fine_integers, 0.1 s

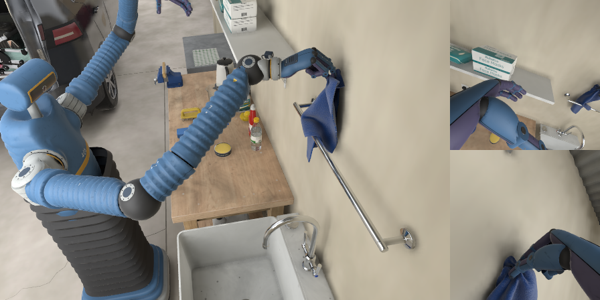R 1019 -354 1116, 86 -10 -50, 43 -39 81, 2, tips 18 23 146, 15 43 143, 7 38 68, -9 36 57. L 592 187 1182, 31 -79 -53, -87 -46 17, 116, tips 15 27 139, 23 -111 142, 6 -111 142, -11 -111 137. Camera 613 -1126 1556, 8 75 -65, 99 -15 -6
101941,-35377,111592,19479,12041,10271,195,1753,2348,14564,1503,4322,14339,671,3764,6755,-872,3583,5729,59150,18707,118151,20316,-10958,9760,11620,1506,2678,13883,2306,-11093,14215,602,-11081,14210,-1054,-11150,13747

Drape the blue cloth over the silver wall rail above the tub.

101930,-35333,107130,19812,12239,9974,47,1790,6082,14075,2333,789,11946,735,3707,6607,-870,3587,5722,59146,18680,118177,20325,-10963,9758,11620,1506,2678,13883,2306,-11093,14215,602,-11080,14211,-1054,-11149,13747
